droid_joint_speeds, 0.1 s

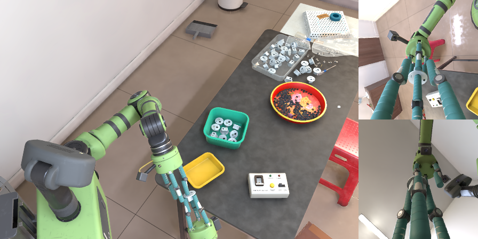R joints 10 -9 -4 100 -50 80 -119, 389 -2 323, -13 65 75, -75 43 -51, 21. L joints 84 39 -48 129 -80 82 -33, 362 7 347, 16 -65 -75, -77 39 -51, 32. Torso joints 649. Camera 267 -492 1323, 13 62 -77, 97 -25 -4

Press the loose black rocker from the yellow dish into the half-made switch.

[0.00, 0.00, 0.00, 0.00, 0.00, 0.00, 0.00, 1.00, 0.05, 0.05, 0.08, 0.00, 0.12, 0.04, 0.00, 0.50, 0.000]
